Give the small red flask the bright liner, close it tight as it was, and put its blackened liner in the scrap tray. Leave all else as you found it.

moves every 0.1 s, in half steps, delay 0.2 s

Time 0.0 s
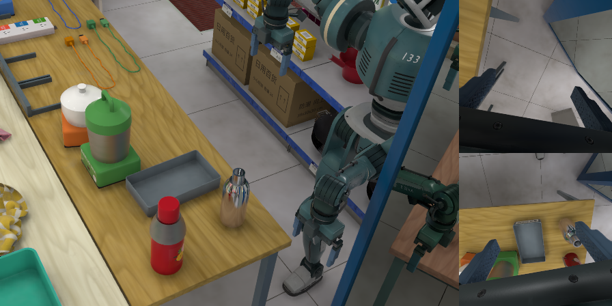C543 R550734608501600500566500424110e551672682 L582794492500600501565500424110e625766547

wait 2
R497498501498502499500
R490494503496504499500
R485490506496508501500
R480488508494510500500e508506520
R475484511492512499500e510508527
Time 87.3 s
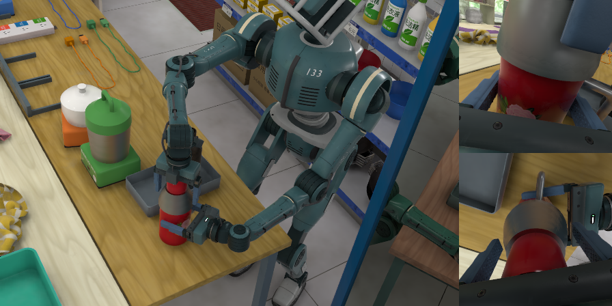C543 R493801536501600500594499465102e488750611 L488819538411508545545500589088e592810564

R497500501500444500500
R500500500500470500500
R503500499500490500500
hold
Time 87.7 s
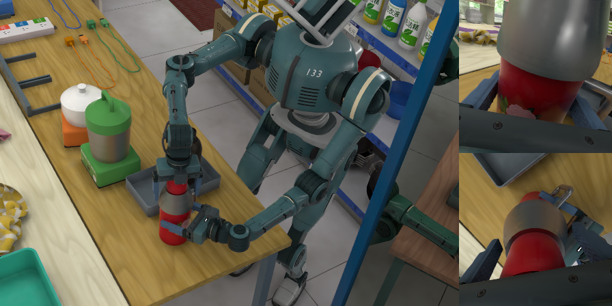C543 R493801536500600500595500531102e488749611 L488819538411508545545500589088e592810564

R500500500
R500500500500504500472
R500500500500524500500
R500500500500548500500
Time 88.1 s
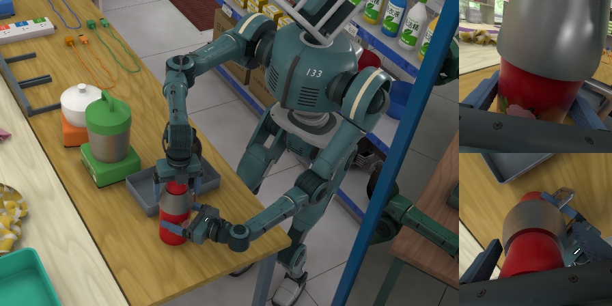C543 R493801536500600500594500535102e488749611 L488819538411508545545500589088e592810564

R500500500500576500500
R502500501501594498500e501500498
R502500501499586497500
R500500500498570499500
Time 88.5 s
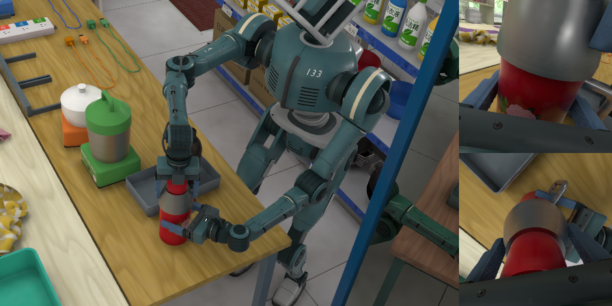C543 R493801536500600500600500502089e488750611 L488819538411508545545500589088e592810564

R500500500500558500500
R500500500501552498500e503496499
R500500500498538499500
R500500500500500500500 L500500500500500500500
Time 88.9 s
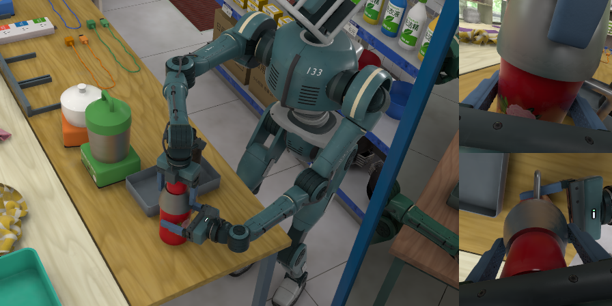C543 R493801536500600500587500451089e488750611 L488819539412508546547500588088e592809563

hold
hold
hold
hold
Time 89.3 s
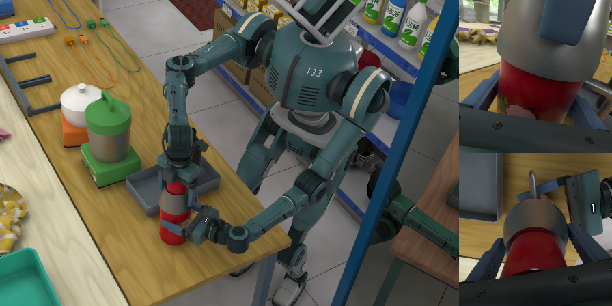C543 R493801536500600500584500446089e488749611 L488819539413508548548500588088e591809563

R500500500500502500500
R500500500500508500500
R500500500500518500500
R500500500500524500500
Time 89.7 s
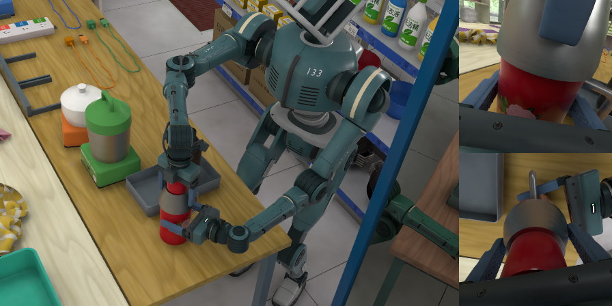C543 R493801536500600500584500445089e488749611 L488819539413508548548500588088e591809563

R498500499500528500500
R500500500500498500500 L498500499500498500500
hold
hold
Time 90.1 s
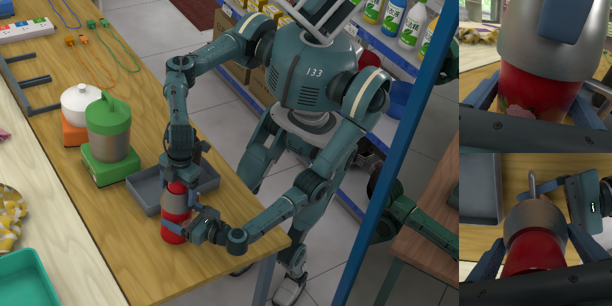C543 R494801536500600501580500440089e488750611 L489819539416508553553499585088e590807561

hold
L500500500
R500500500500500500515
hold
hold
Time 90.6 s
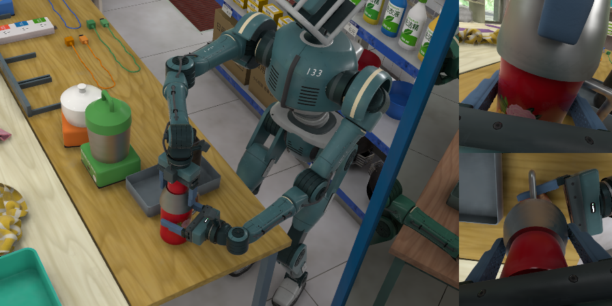C543 R494801536500600500582500442088e488750611 L488819539414508551551500586088e591808562

hold
R500498500
R500480500
R500458500
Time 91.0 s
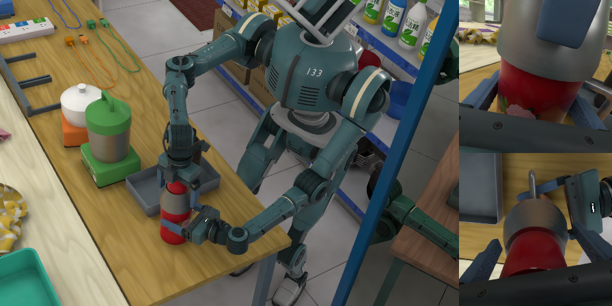C543 R494801536500600500582500442103e488750611 L488819539414508551551500586088e591808562

R501430498
R502408501
R500396500
R500402500e524442491 L499498497
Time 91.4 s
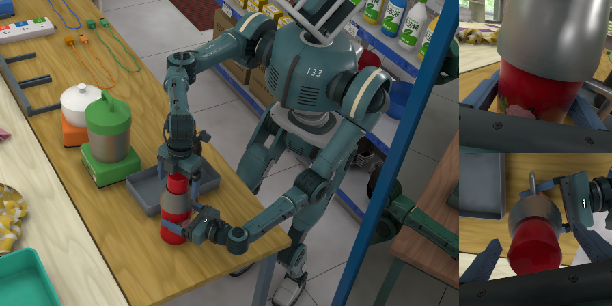C543 R494790536500600500582500442103e489746610 L488819539414508551551500586088e591808562

R502424501 L498490487500494500500
R500450500 L494482474500486500500
R500476500 L491482460500474500500
L491490451501466503500
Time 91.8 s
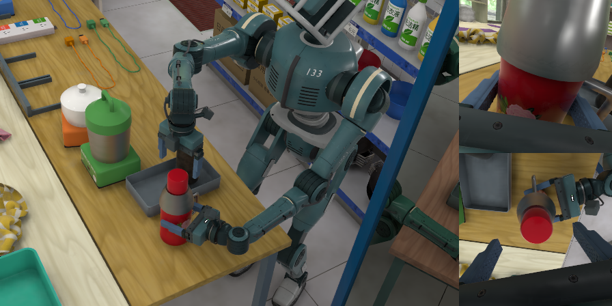C543 R494773536500600500582500442103e493735609 L488819538414509550550499587088e591808562

L490496448501462503500
L489496447500462500500
L491496447500462500500
L494498446499462502500
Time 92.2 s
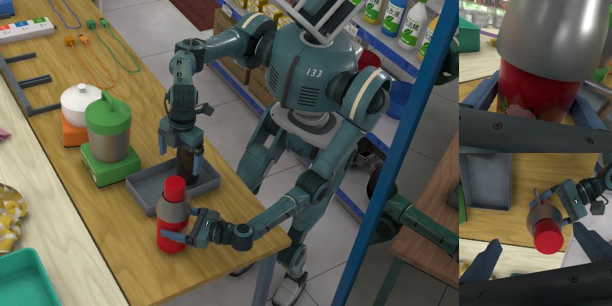C543 R494770536500600501582500442103e494733609 L486817527404508525525499597088e593811565

L494500446499462502500
L493498448500462500500
L494504458500470500500
L496510467500480500500
